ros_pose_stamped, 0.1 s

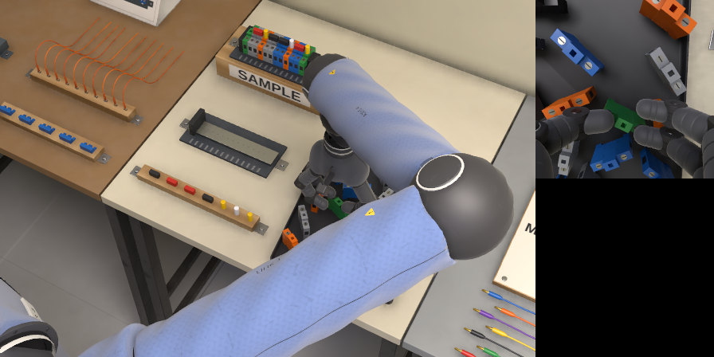R 735 -118 866, 0 -1 -100, -27 96 -1, 21, tips 0 -23 159, 15 21 160, -15 21 160. Base. Camera 27 -706 2181, 40 44 -80, 72 -69 -2
pose: {position: {x: 0.7347, y: -0.1182, z: 0.8661}, orientation: {x: 0.137, y: -0.991, z: 0.004, w: 0.003}}
gripper: {position: 0.0213}
thumb: {thumb_x: 0.0000, thumb_y: -0.0228, thumb_z: 0.1588}
index: {index_x: 0.0152, index_y: 0.0210, index_z: 0.1604}
middle: {middle_x: -0.0152, middle_y: 0.0209, middle_z: 0.1604}
base: {forward: 0.0000, left: 0.0000, turn_left: 0.000}

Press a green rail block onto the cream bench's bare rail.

pose: {position: {x: 0.7343, y: -0.1183, z: 0.8651}, orientation: {x: 0.137, y: -0.991, z: 0.004, w: 0.002}}
gripper: {position: 0.0214}
thumb: {thumb_x: 0.0000, thumb_y: -0.0227, thumb_z: 0.1589}
index: {index_x: 0.0152, index_y: 0.0213, index_z: 0.1606}
middle: {middle_x: -0.0152, middle_y: 0.0213, middle_z: 0.1606}
